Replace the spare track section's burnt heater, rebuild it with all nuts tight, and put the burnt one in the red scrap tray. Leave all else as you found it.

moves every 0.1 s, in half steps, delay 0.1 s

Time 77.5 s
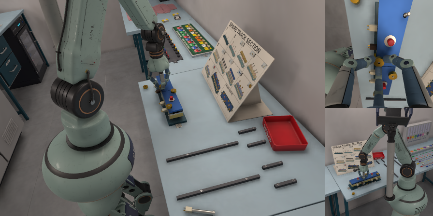C539 R479647470500600500599500489020t500482646i516509646m484508646e453514426

R500500500500394500500t500511495i486491493m515493492
R500498500500392500500t500512494i485491491m517492491
R500498500500390500500t500514493i483490490m519491489
R500500500500390500500t500515493i482489490m520490489
R500500500500392500500
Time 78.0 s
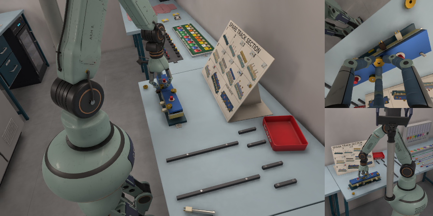C539 R479647470500600500562500579019t500483646i515509645m484509646e453514426

R500498500500392500500
R500498500500392500500
R500500500500392500500
R500500500500392500500
R500500500500392500500
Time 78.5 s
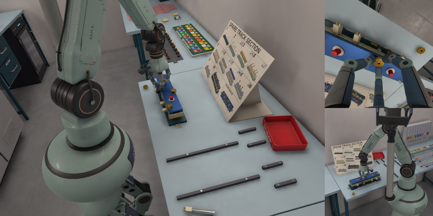C539 R479647470500600500465500594019t500483646i515508646m484508646e453514426

R501500502500390500500
R501500502500392500500
R500500500500392500500
R500500500500390500500
R500500500500392500500
